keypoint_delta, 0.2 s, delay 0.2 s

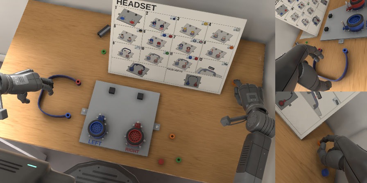R 387 1078 390, 14 96 23, -5 -23 97, 0, tips 33 78 95, 29 108 121, 5 40 64, -10 38 59, -22 37 55. L -318 983 361, 0 100 0, -89 1 -46, 62, tips 15 -8 125, 24 -85 125, 6 -85 126, -10 -40 66, -22 -39 59. Base. Camera 1083, 1 93 36, 100 -1 0

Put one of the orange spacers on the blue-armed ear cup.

R505459556471505451477512452t500499501i500501500m500500500r500500500l500500500 L500500500496500498504500502t500500500i500499500m500500500r500500500l500500500
